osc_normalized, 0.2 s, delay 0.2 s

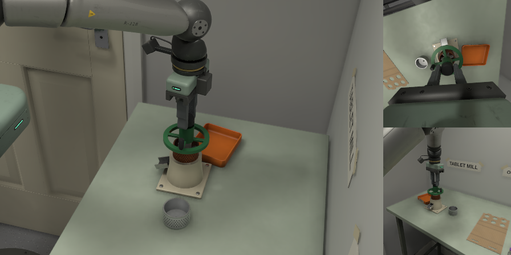R 574 81 174, 0 0 -100, 15 99 0, 31. Camera 770 -739 806, -17 77 -62, 97 25 4

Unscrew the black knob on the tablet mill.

[0.000, 0.000, 0.000, 0.000, 0.000, 0.000, 0.17]
